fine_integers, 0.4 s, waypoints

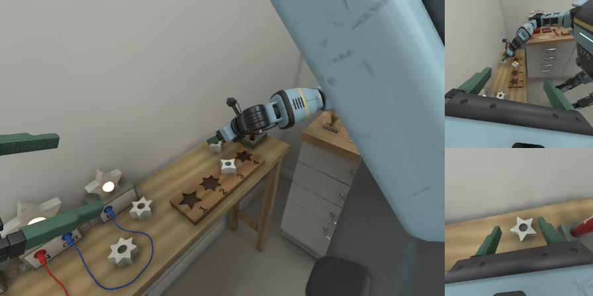R 643 -289 74, 76 -5 -65, -7 -100 0, 77. L 490 210 370, -1 -92 -40, -93 16 -34, 110. Base. Camera 218 255 566, 47 -63 -62, -81 -59 -1
64267,-28913,7435,28231,-962,13020,7688,49032,21021,37010,12332,-18302,11925,11000,0,0,0

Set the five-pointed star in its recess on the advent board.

65932,-29271,2703,28210,-962,13046,7688,49020,21046,37015,12326,-18300,11928,11000,0,1,0
